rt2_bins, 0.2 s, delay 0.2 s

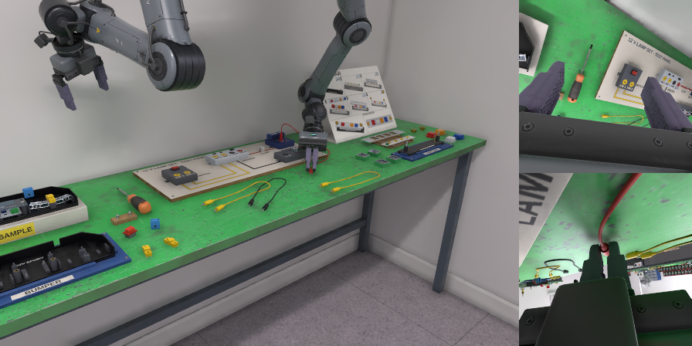R 173 -291 822, -61 38 -70, -51 -86 -1, 10. L 216 367 1098, 36 -19 -91, 45 -82 35, 94. Base. Camera -950 412 1320, 84 -39 -37, -41 -91 2

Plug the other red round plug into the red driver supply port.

0 141 141 156 155 99 125 255 128 128 128 128 128 128 0 128 128 128
